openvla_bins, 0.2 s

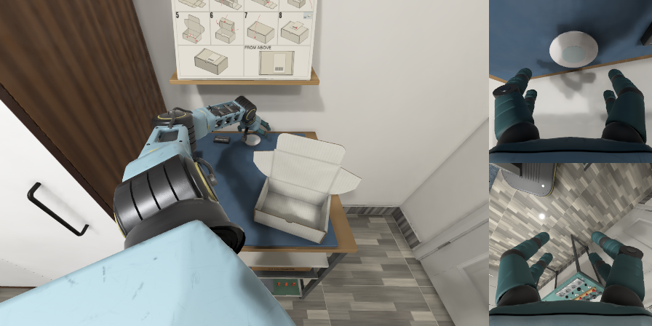R 379 320 152, 6 66 75, 73 -54 42, 59, tips 18 -37 131, 19 38 131, -19 38 131, -19 -37 131. L 43 -151 929, 20 17 96, -93 -26 24, 109, tips 18 63 132, 19 -63 131, -19 -63 131, -19 63 131. Base. Head 63 46. Camera 651, 0 -69 -72

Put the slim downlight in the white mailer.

128 128 128 128 128 128 134 128 128 128 128 128 128 128 128 128 128 128 128 128 128 127 128 128 128 250 128 128 128 128 128 128 128 128 128 128 128 128 128 128 128 128 128
